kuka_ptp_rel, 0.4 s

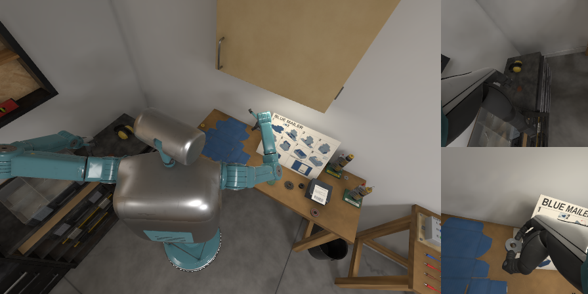R joints 32 43 -6 101 33 -96 68, 519 -406 195, 11 35 -93, 60 -77 -22, 16, tips 17 24 107, 17 67 108, 7 44 63. L joints 32 121 -64 122 78 -25 38, 285 526 192, -17 -4 -98, -95 -26 17, 96, tips 15 12 123, 21 -106 124, 4 -106 125. Torso joints 374. Base. Camera -297 -169 1149, 57 -1 -82, 4 -100 4

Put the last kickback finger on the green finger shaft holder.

R: PTP_REL {A1 -23.10, A2 7.64, A3 26.55, A4 9.91, A5 9.81, A6 6.86, A7 -8.10}
R: GRIP(1.6)
L: PTP_REL {A1 -0.02, A2 -0.04, A3 0.03, A4 -0.05, A5 0.05, A6 -0.02, A7 -0.05}
